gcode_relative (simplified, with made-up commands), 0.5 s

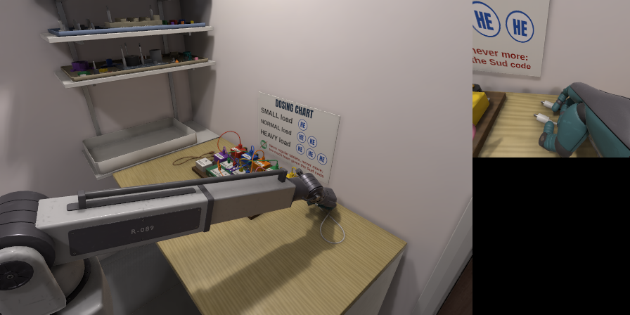R 886 -144 17, 22 39 -90, 87 -50 0, 7, tips 17 29 104, 18 66 105, 7 36 86, -9 32 78, -18 32 70. Base. Camera 99 -517 693, 60 63 -49, 72 -70 -3

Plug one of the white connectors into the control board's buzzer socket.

G91 G1 X3.7 Y8.5 Z-21.1 A0.0 B0.0 C0.0 S5.3
M100 (thumb) 0.0 2.9 0.1
M100 (index) 0.3 -2.0 0.5
